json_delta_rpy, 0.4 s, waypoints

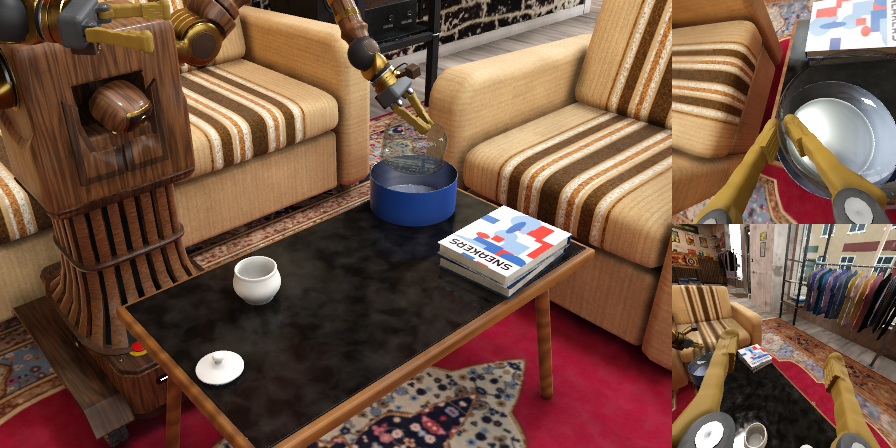R 455 -38 948, 64 76 -7, 75 -65 -14, 100. L 407 590 603, 59 35 -73, 41 -91 -10, 3. Camera 1381 -459 1189, -67 54 -51, 64 77 -2

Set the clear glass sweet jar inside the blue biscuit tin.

{"right": {"position": {"x": 0.0, "y": 0.1, "z": -0.1}}, "left": {"position": {"x": -3.4, "y": 2.8, "z": -39.9}, "rotation": {"roll": 3.5, "pitch": -6.9, "yaw": -0.8}, "grip": 0.00}}
